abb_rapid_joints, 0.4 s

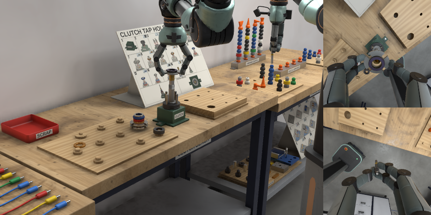R joints 26 -8 86 -8 -111 40, 546 -187 233, 1 -1 -100, 77 -64 1, 0, tips 0 -8 145, 12 8 147, -12 0 145. L joints 25 -6 78 -6 -102 77, 548 191 177, 0 0 -100, -25 -97 0, 50, tips 0 34 145, 12 -34 146, -12 -33 146. Torso joints 920. Base. Camera -861 702 567, 90 -30 -33, -32 -95 1
T_ROB_R: MoveAbsJ [26.2,-8.0,85.9,-8.2,-111.4,40.5], vmax, fine, tool0;
T_ROB_R: g_MoveTo 0.0;
T_ROB_R: Set_thumb [0.0,-7.8,145.0];
T_ROB_R: Set_index [11.5,7.6,146.9];
T_ROB_R: Set_middle [-11.5,0.3,144.5];
T_ROB_L: MoveAbsJ [24.6,-6.3,78.2,-5.7,-102.4,77.2], vmax, fine, tool0;
T_ROB_L: g_MoveTo 50.3;
T_ROB_L: Set_thumb [0.0,33.9,145.0];
T_ROB_L: Set_index [11.5,-33.8,146.4];
T_ROB_L: Set_middle [-11.5,-33.2,146.3];
Set_torso [920.1];
Set_base [0.0,0.0,0.0];

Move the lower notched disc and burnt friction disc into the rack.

T_ROB_R: MoveAbsJ [26.2,-8.1,86.0,-8.3,-111.4,40.5], vmax, fine, tool0;
T_ROB_R: Set_thumb [0.0,-1.3,142.3];
T_ROB_R: Set_index [11.5,-2.6,142.0];
T_ROB_R: Set_middle [-11.5,-1.7,143.5];
T_ROB_L: MoveAbsJ [24.2,-0.8,81.5,-0.6,-105.5,76.0], vmax, fine, tool0;
T_ROB_L: g_MoveTo 35.8;
T_ROB_L: Set_thumb [0.0,18.0,141.3];
T_ROB_L: Set_index [11.5,-20.3,143.6];
T_ROB_L: Set_middle [-11.5,-19.9,143.5];
